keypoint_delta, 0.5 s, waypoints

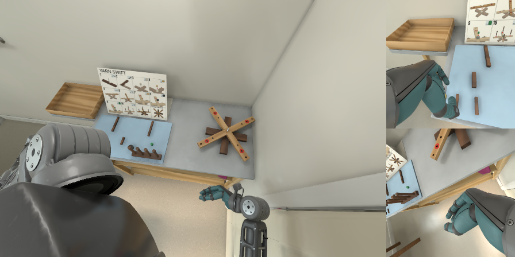R 41 707 49, -94 33 -11, 22 80 55, 10, tips 15 34 125, 21 59 125, 4 59 125, -12 60 122. L -645 828 344, 43 90 -7, 33 -23 -92, 20, tips 16 -23 106, 17 -71 108, 6 -44 74, -10 -40 66. Base. Head 61 62. Camera 879, 0 88 47, 100 0 0

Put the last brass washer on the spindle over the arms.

R500500500t500500499i500500500m500500500r500500500 L452504497502497498503498498t500501500i500500500m500500500r500500500 E500500
